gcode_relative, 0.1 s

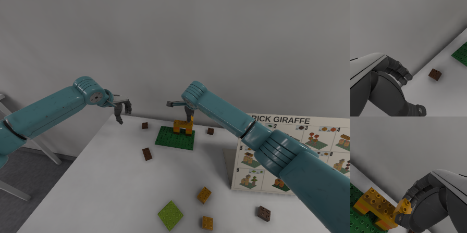R 647 -47 127, 0 0 -100, 99 -14 0, 25, tips 15 26 124, 21 66 125, 3 66 125. L 615 248 150, 0 1 -100, -99 16 0, 56, tips 15 -11 124, 21 -82 126, 4 -82 126. Base. Head 2 42. Camera 151 3 573, 74 3 -67, 4 -100 0

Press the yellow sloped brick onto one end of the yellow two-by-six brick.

T1 G91 G1 X0.0 Y0.0 Z0.0 A0.0 B0.0 C0.0 S10.4
T2 G91 G1 X0.0 Y0.0 Z0.0 A0.0 B0.0 C0.0 S57.0
